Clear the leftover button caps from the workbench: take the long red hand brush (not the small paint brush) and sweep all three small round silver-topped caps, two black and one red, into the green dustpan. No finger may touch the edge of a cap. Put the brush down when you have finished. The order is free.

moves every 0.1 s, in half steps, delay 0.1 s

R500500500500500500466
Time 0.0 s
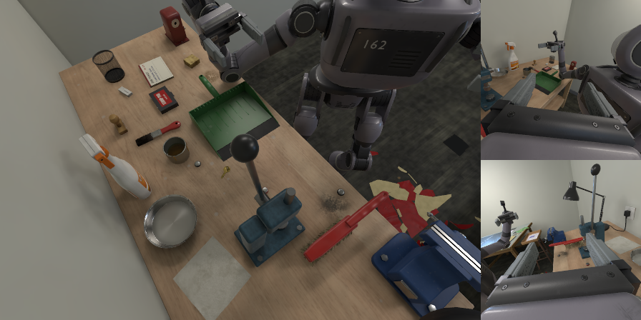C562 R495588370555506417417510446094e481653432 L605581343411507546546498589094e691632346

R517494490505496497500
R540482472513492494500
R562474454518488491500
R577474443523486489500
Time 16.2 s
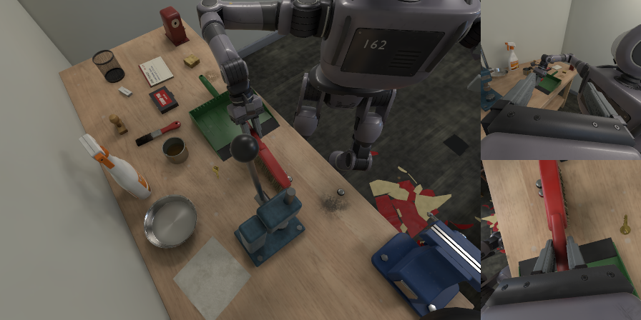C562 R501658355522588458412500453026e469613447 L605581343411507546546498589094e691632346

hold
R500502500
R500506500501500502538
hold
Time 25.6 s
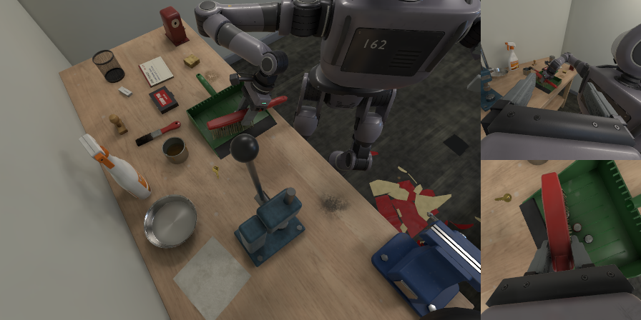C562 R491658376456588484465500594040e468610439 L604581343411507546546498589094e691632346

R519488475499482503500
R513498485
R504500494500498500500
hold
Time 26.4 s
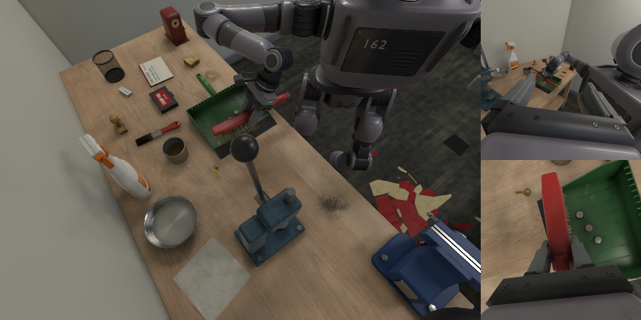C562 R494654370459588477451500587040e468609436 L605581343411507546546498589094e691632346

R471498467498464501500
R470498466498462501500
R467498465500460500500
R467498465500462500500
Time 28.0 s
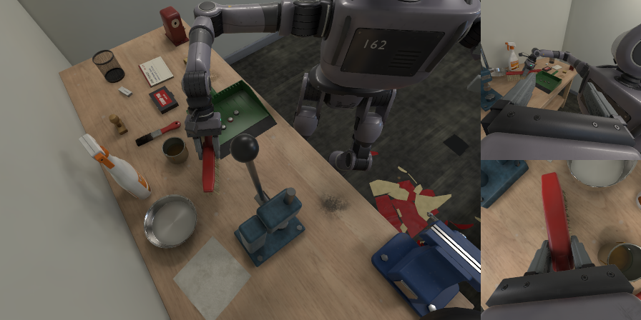C562 R465654337504588453400500492040e468609434 L604581343411507546546498589094e691632346

R482544477498482501500
R493536490499490503500
R502516499498498501500
R513504500500512500500
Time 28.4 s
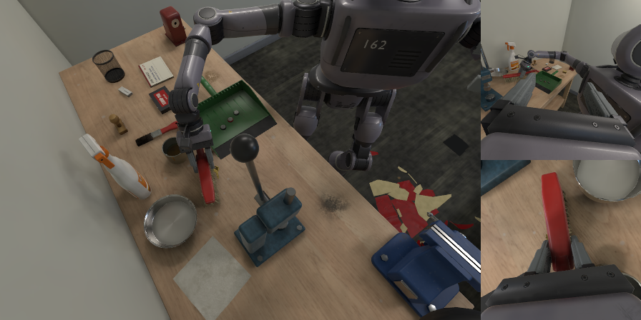C562 R461661331511588454403500476040e469609427 L604581343411507546546498589094e691632346

R520500499500522500500
R522500500500528500500
R517500503500530500500
R516500501500530500500
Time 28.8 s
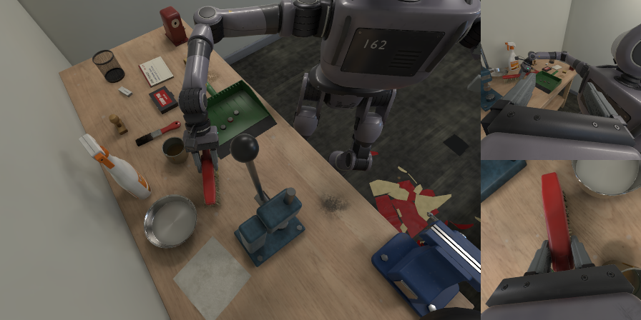C562 R464662331504588453401500490040e469609429 L604581343411507546546498589094e691632346

R515500499500530500500
R517500498500530500500
R517500498500530500500
R513500500500526500500
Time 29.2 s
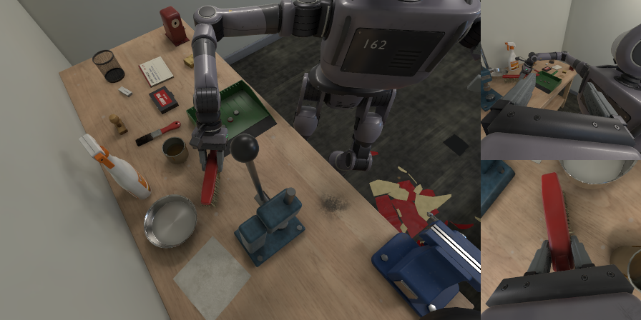C562 R468662331493588453401499513040e469609429 L604581343411507546546498589094e691632346

R511498499499520498500
R501490502499512498500
R493478503
R492462502
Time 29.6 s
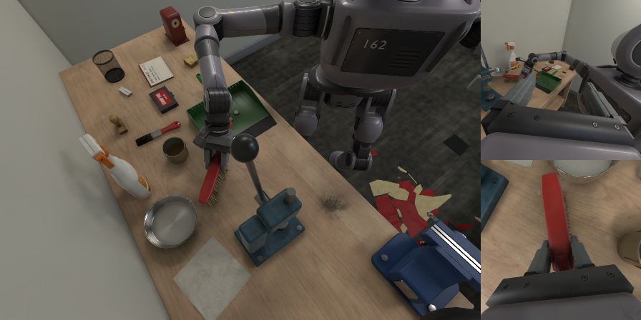C562 R470661331487588455404500528040e469608428 L604581343411507546546498589094e691632346

R496456500
R500468500
hold
hold
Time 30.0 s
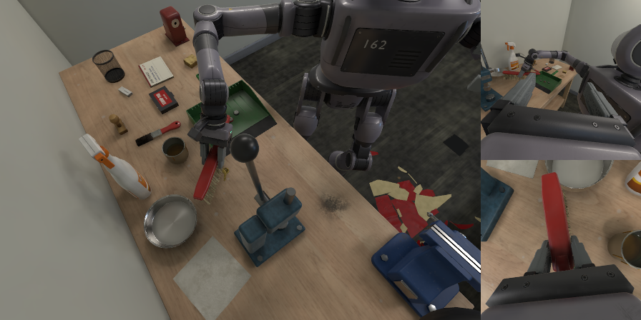C562 R469654332487588454404500528040e469607428 L604581343411507546546498589094e691632346

hold
R530498501500506500500e502490495
R564498504500512500500
R589496506499516503500
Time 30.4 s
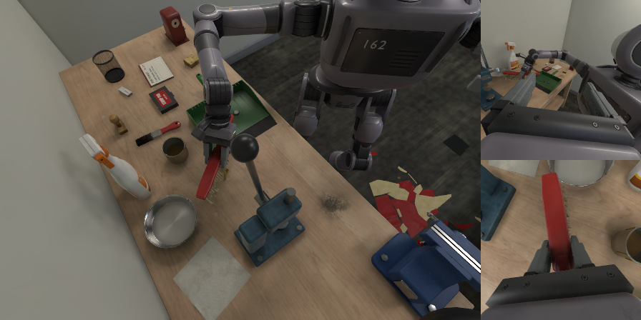C562 R473654332486588455405500531040e469607428 L604581343411507546546498589094e691632346

R601500507500518500500
R603500506500520500500
R605498505500520500500
R607498506499520498500e524472431
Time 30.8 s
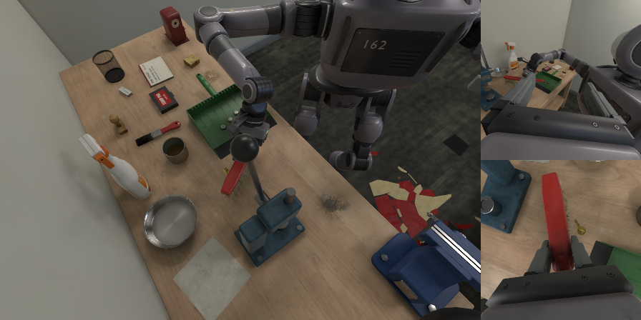C562 R494654333479588458410499544040e470604421 L604581343411507546546498589094e691632346

R605500505499522498500
R603498501500520500500
R605500496500518500500
R604498485499518498500
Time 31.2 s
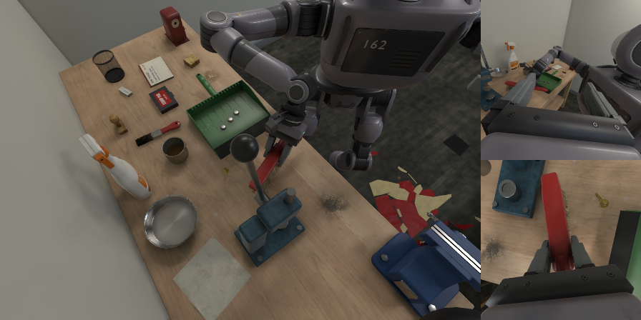C562 R517654334473588461418499557040e477599404 L604581343411507546546498589094e691632346

R601500475499516498500e575482406
R598500464498512501500e582484412
R593498453498512501500e588488420
R584498439500510500500
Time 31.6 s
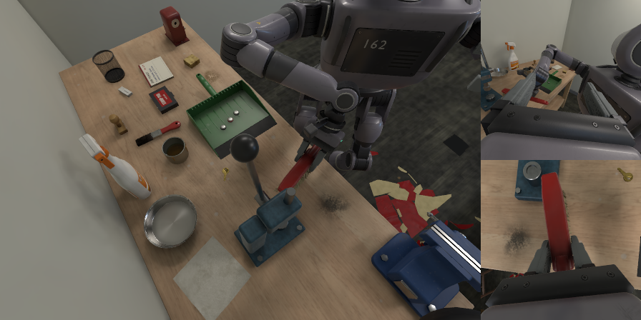C562 R539654327468588464425500566040e492595384 L604581343411507546546498589094e691632346

R576500428500510500500
R562500417497512499500
R546498407497512499500
R527498400498514501500
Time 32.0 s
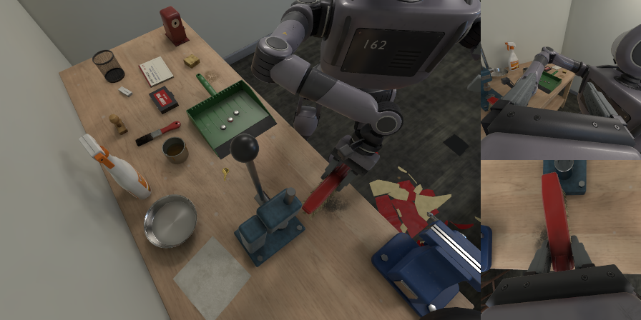C562 R554654311466588468431500573040e512596370 L605581343411507546546498589094e691632346

R514498400498514501500
R500502409498514501500
R491506418498512501500
R487514435496510502500
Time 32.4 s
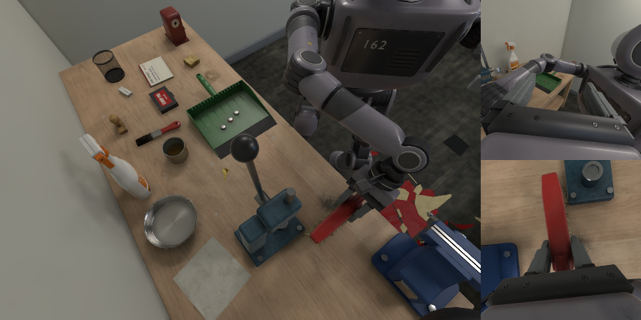C562 R557655291462588473440499580040e531601363 L604581343411507546546498589094e691632346

R488522457496506502500
R490526474498502501500
R491524486
R495518494
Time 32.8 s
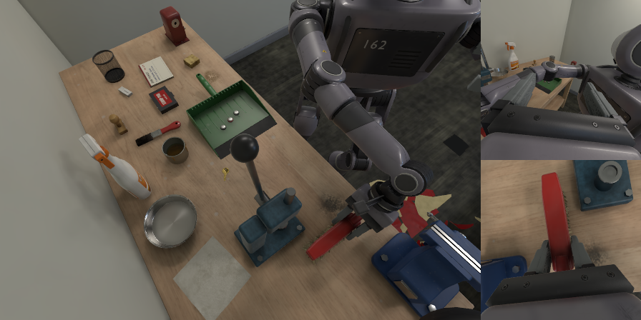C562 R555660283461588473443500582040e544607362 L604581343411507546546498589094e691632346

hold
R500500500
hold
R500498500500502500524
hold
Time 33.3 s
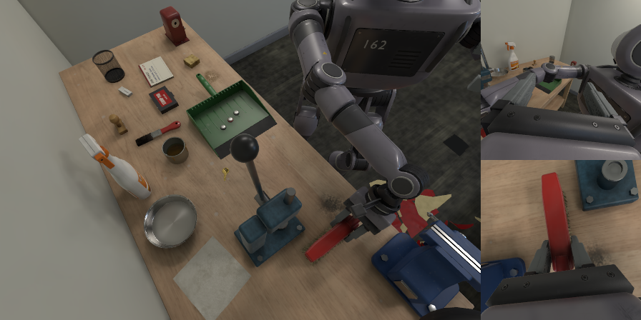C562 R555662283461588473443500582040e544609362 L604581343411507546546498589094e691632346

R500500500
hold
hold
hold
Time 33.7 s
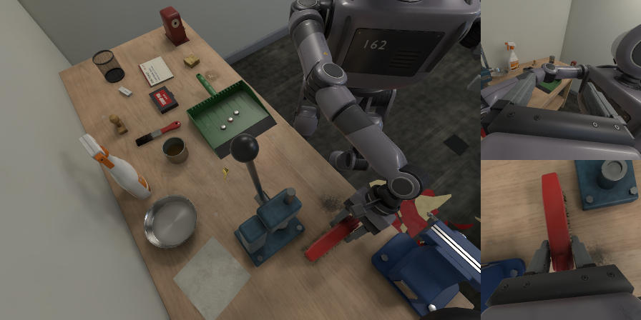C562 R555662283461588473444500583057e545609362 L604581343411507546546498589094e691632346

hold
R507484505
R520458513
R533436522
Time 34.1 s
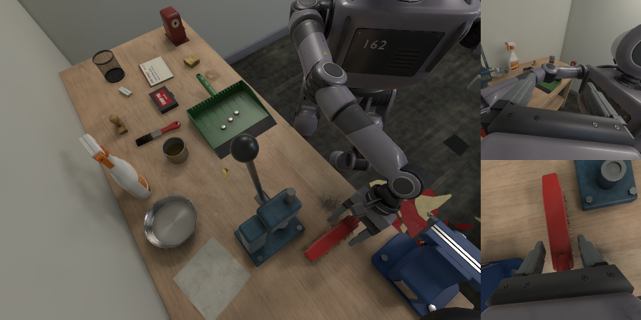C562 R556661283461588473444500583064e545608362 L604581343411507546546498589094e691632346

R543430528
R550432534
R557436539
R551448536
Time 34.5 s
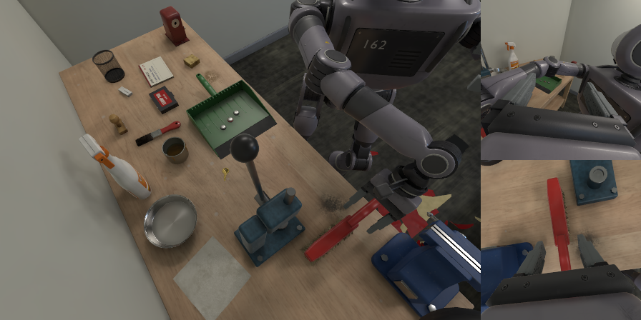C562 R564646289461588473444500583064e545600363 L604581343411507546546498589094e691632346

R538460528
R523476516
hold
hold
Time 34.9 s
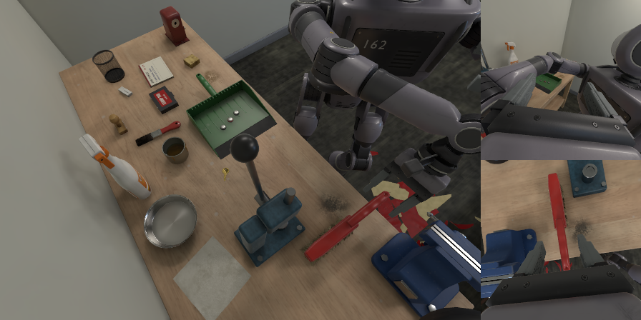C562 R573637295461588473444500583064e548594364 L604581343411507546546498589094e691632346

hold
hold
hold
R500500500
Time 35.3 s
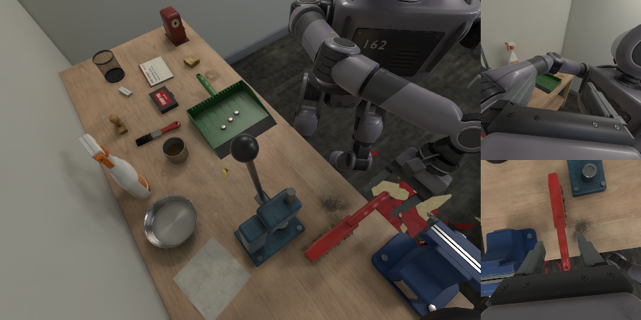C562 R573637295461588473444500583064e548594364 L605581343411507546546498589094e691632346

hold
hold
hold
hold
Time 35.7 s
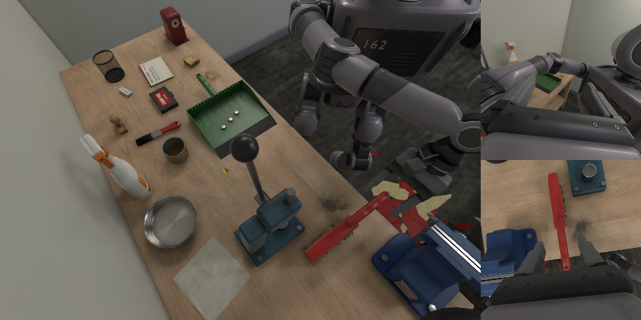C562 R573637295461588473444500583064e548594364 L605581343411507546546498589094e691632346

hold
hold
hold
hold
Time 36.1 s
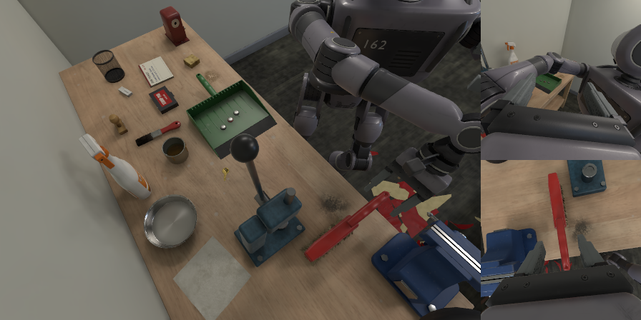C562 R573637295461588473444500583064e548594364 L604581343411507546546498589094e691632346

done
